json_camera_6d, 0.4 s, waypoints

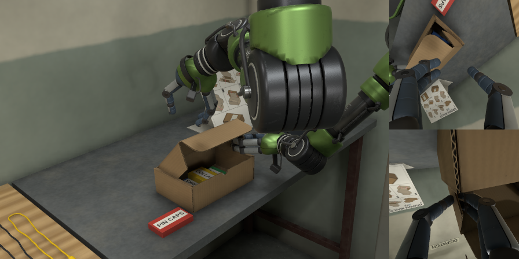R 118 32 1149, -83 -3 55, -53 32 -78, 0, tips 0 -7 144, 12 7 146, -12 8 146. L -18 -38 961, -20 70 69, -95 -31 4, 51, tips 0 35 146, 12 -34 147, -12 -34 147. Base. Camera 575, -5 -93 -38
{"right": {"position": [0.118, 0.032, 1.149], "rotation": [0.151, 0.946, 0.286, -0.531, 0.322, -0.784], "gripper": 0.000, "thumb": [0.000, -0.007, 0.144], "index": [0.012, 0.007, 0.146], "middle": [-0.012, 0.008, 0.146]}, "left": {"position": [-0.018, -0.038, 0.961], "rotation": [-0.240, 0.648, -0.722, -0.950, -0.309, 0.039], "gripper": 0.051, "thumb": [0.000, 0.035, 0.146], "index": [0.012, -0.034, 0.147], "middle": [-0.012, -0.034, 0.147]}, "base": [0.000, 0.000, 0.000]}

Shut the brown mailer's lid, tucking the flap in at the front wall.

{"right": {"position": [0.118, 0.033, 1.149], "rotation": [0.153, 0.946, 0.287, -0.530, 0.324, -0.784], "gripper": 0.000, "thumb": [0.000, 0.002, 0.141], "index": [0.012, -0.004, 0.141], "middle": [-0.012, 0.001, 0.142]}, "left": {"position": [0.032, -0.050, 1.010], "rotation": [-0.609, 0.349, -0.712, -0.793, -0.270, 0.545], "gripper": 0.051, "thumb": [0.000, 0.034, 0.146], "index": [0.012, -0.033, 0.146], "middle": [-0.012, -0.033, 0.147]}, "base": [0.001, 0.000, 0.000]}
